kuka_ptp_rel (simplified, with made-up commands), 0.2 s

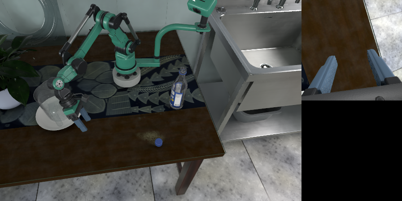R joints 31 29 112 27 88 57, 374 -133 144, 26 37 -89, 96 -3 27, 47. Camera 800 69 800, -62 5 -78, 4 100 3

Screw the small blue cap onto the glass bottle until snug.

PTP_REL {A1 -9.81, A2 2.40, A3 0.29, A4 -5.14, A5 0.44, A6 -10.82}
GRIP(53.8)
